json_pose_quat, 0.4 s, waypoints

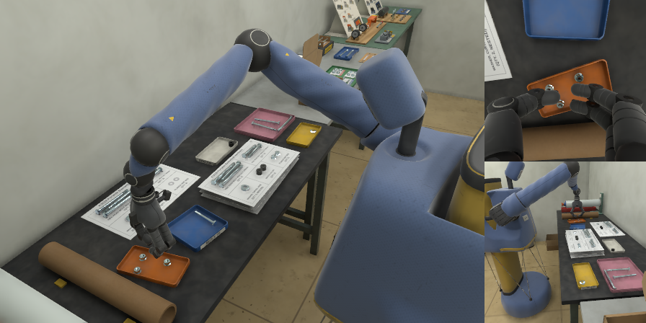R 569 376 67, 3 0 -100, -100 3 -3, 16, tips 0 -20 158, 15 18 160, -15 19 160. Base. Camera -156 815 881, 55 -63 -55, -77 -64 -2
{"arm": {"position": [0.569, 0.376, 0.067], "rotation": [0.011, -0.698, 0.716, -0.010], "gripper": 0.016, "thumb": [0.000, -0.020, 0.158], "index": [0.015, 0.018, 0.160], "middle": [-0.015, 0.019, 0.160]}, "base": [0.000, 0.000, 0.000]}

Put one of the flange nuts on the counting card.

{"arm": {"position": [0.540, 0.382, 0.068], "rotation": [0.001, -0.719, 0.695, 0.002]}}
